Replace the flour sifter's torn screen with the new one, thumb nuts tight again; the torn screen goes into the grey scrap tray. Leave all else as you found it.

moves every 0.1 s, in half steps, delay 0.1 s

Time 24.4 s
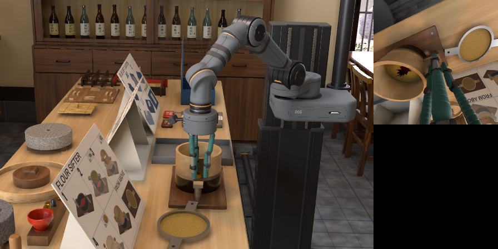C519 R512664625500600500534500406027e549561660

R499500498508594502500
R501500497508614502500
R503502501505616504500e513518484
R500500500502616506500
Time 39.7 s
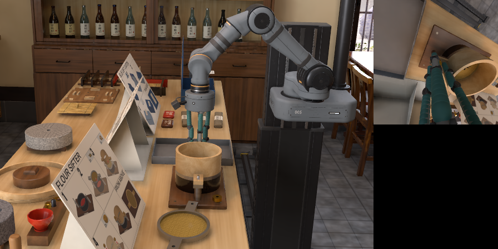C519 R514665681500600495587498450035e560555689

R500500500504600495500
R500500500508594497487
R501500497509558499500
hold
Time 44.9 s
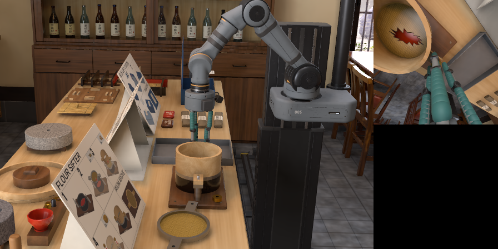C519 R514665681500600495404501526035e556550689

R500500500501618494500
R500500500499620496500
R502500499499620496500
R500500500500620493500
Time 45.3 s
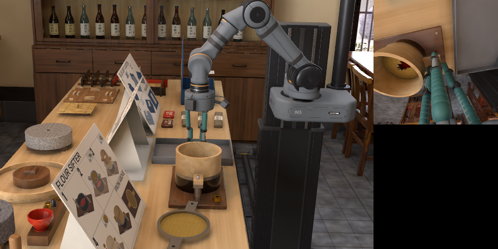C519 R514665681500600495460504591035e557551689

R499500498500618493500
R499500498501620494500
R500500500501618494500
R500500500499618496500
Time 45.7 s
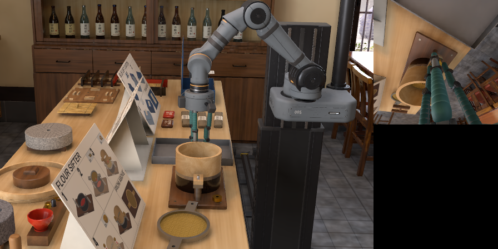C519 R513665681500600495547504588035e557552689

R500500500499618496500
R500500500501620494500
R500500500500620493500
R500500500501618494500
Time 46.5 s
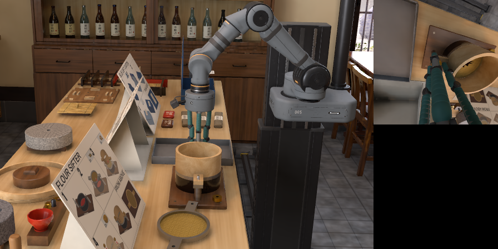C519 R514665681500600498579499438035e559553688

R498500501503388501500
R499500498500380500500
R499500498500382500500
R499500498500380500492e502500499
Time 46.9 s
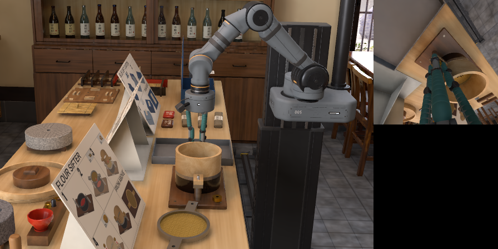C519 R514665681500600500600500500028e558553687

R499500498500382500500
R499500498500382500500
R500500500500380500500
R500500500500382500500
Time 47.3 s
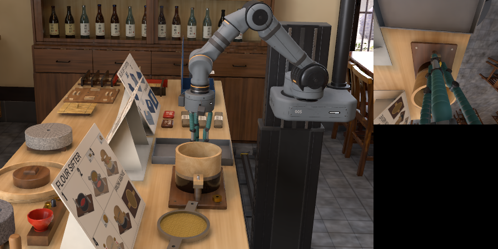C519 R514665681500600501562500578027e558552687

R500500500500382500500
R500500500500382500500
R500500500500382500500
R500500500500382500500
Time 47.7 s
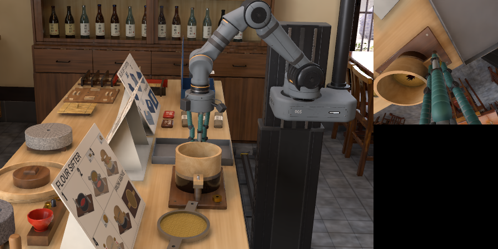C519 R513664681499600500478499598027e556551687

R500500500500384500500
R500500500500382500500
R499500503502382499500
R499500503502380499500
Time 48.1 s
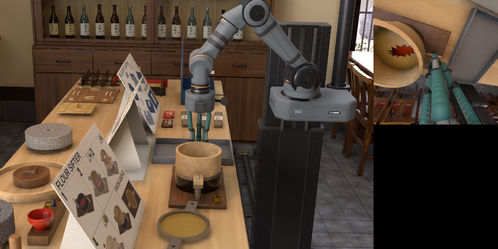C519 R514664680499600500411499545027e555549687

R499500503502382499500
R499500503502382499500
R498500501502382499500
R498500501500382500500
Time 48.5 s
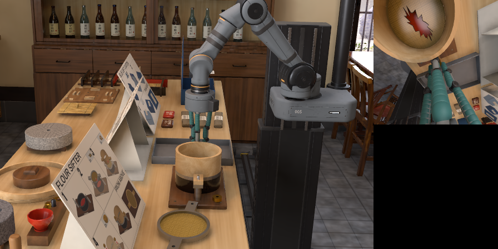C519 R514664680500600500409500458027e553548688

R498500501500380500500
R498500501500390500500
R498500501500432500500
R498500501500476500500
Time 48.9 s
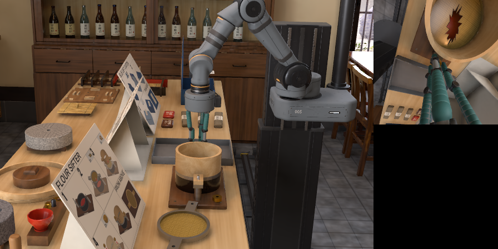C519 R514664680500600500473500404027e551546689

hold
hold
R498500501497550499510
R498500501494600499508
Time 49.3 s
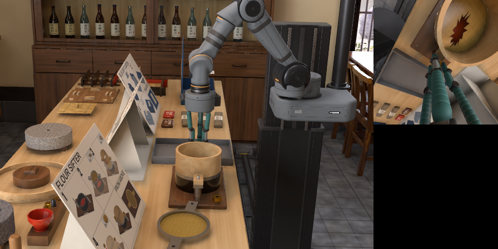C519 R514664680500600500483500401027e551546689

R498500501493620497500
R502500499495618496500
R502500499497620495500
R502500499498620494500
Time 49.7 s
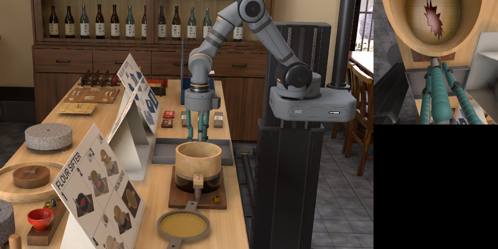C519 R513664681500600496417497444035e552546690

R500500500500618493500e511508498
R498500501501618494500
R500500500501618494500
R500500500501620494500
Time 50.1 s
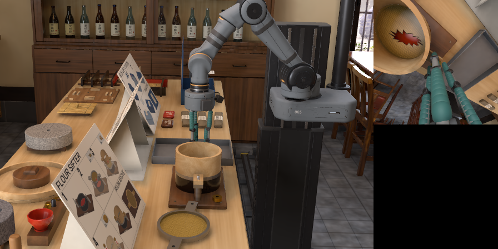C519 R514664681500600495405501530035e554548690

R500500500500620493500
R500500500498618494500
R500500500499616496500
R502500499501618494500
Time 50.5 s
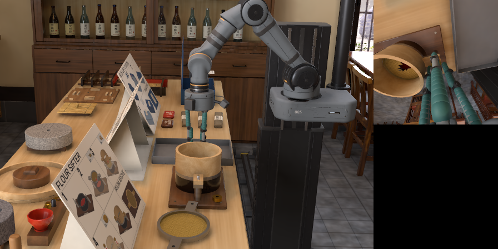C519 R514664681500600495464505593035e555549690

R500500500501618494500
R500500500501620494500
R500500500501618494500
R500500500499618496500
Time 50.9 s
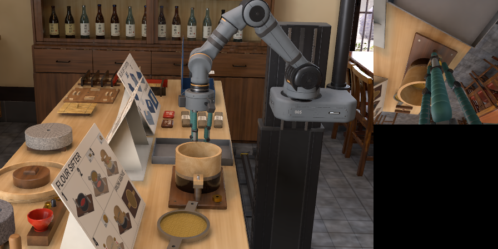C519 R514664681500600495551504586035e556550689

R500500500499618496500
R499500498500618493500
R500500500500620493500
R500500500501620494500
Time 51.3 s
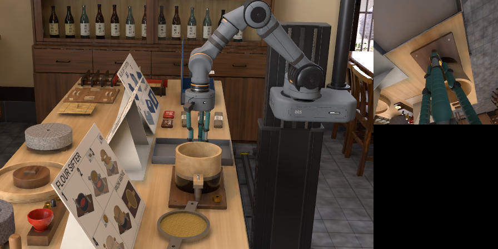C519 R514664681500600495599501515035e557551689

R500500500505618497500
R501500497508602497487
R501500497507522500500
R500500500506432501500
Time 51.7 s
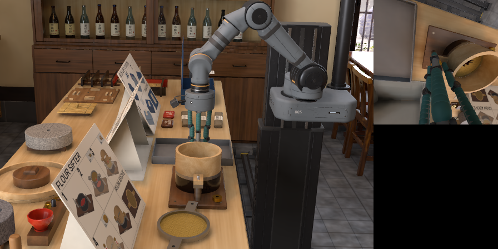C519 R514664681500600498577499436035e558552688

R498500501503386501500
R498500501500380500500
R498500501500382500500
R498500501500382500492
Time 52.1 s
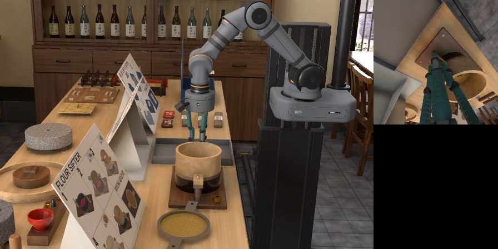C519 R514664681500600500600500498028e557551687

R498500501500382500500
R498500501500380500500
R497500499500382500500
R497500499500380500500
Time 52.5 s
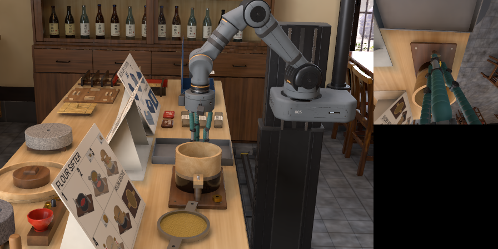C519 R514664681500600500565500576027e556550687

R499500498500380500500
R499500498500380500500
R500500500500382500500
R500500500500382500500
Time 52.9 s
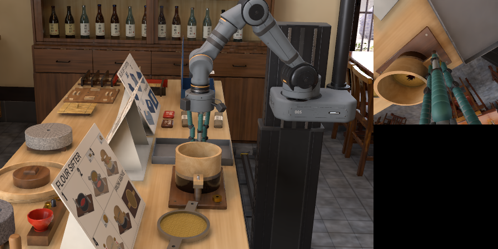C519 R514664681500600500480500598027e554548688

R500500500500380500500
R500500500500380500500
R500500500500382500500e498498501
R500500500500382500500
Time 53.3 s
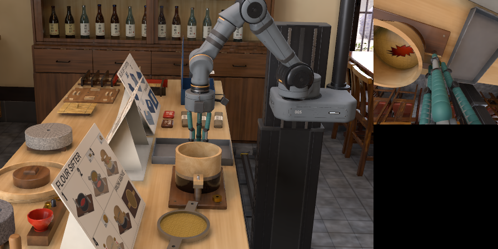C519 R514664681499600500411499545027e553547688

R500500500500382500500
R500500500502380499500
R500500500502380499500
R501500502500382500500
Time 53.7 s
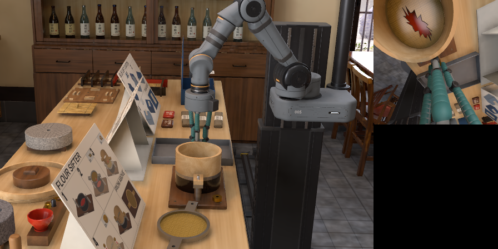C519 R513664681499600500409500459027e552546689

R501500502500380500500
R501500502502390499500
R501500502502432499500
R501500502500476500500
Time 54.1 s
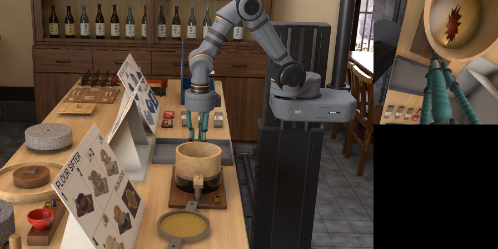C519 R513664680499600500473500404027e550545690

R501500502500496500500
hold
hold
R501500502497550499510
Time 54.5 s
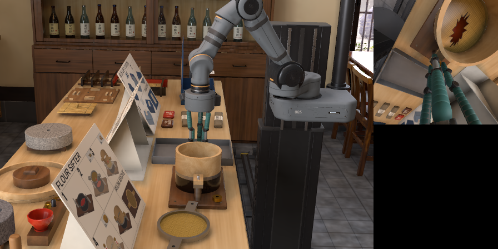C519 R514664680499600500484500401027e550545690

R499500503493600497508
R499500503493618497500
R498500501495622496500
R499500498497620495500
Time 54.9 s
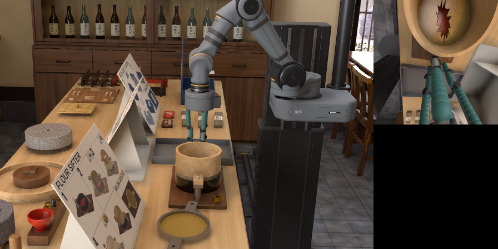C519 R514664681500600496432497427035e550545691

R501500497498618494500
R502500499500618493500
R500500500501618494500
R498500501501620494500
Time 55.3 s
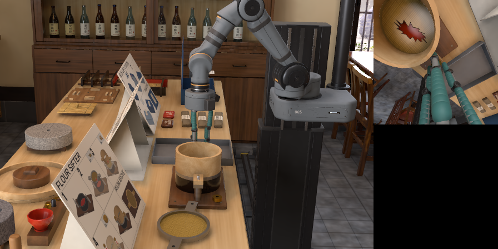C519 R514664681500600495400500508035e551546691

R500500500500618493500
R500500500500620493500
R500500500501618494500
R500500500501618494500
